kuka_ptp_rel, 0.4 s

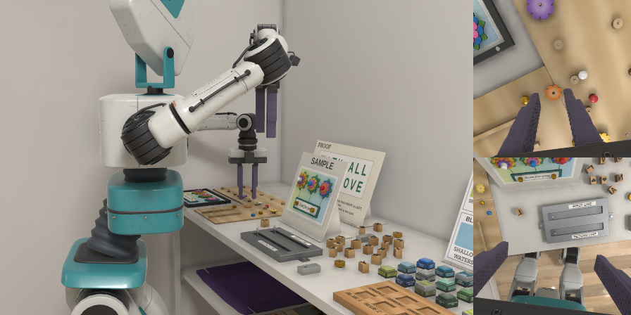R joints 122 6 -84 82 -59 103 -98, 371 31 304, 0 0 -100, 0 -100 0, 128. L joints 66 77 -66 115 85 -92 126, 385 376 41, 0 0 -100, 100 -1 0, 36. Torso joints 300. Base. Camera 59 -1370 448, 16 98 -15, 99 -16 0

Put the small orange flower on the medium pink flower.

L: PTP_REL {A1 -0.62, A2 -0.80, A3 -0.47, A4 -0.25, A5 -0.99, A6 0.71, A7 0.02}
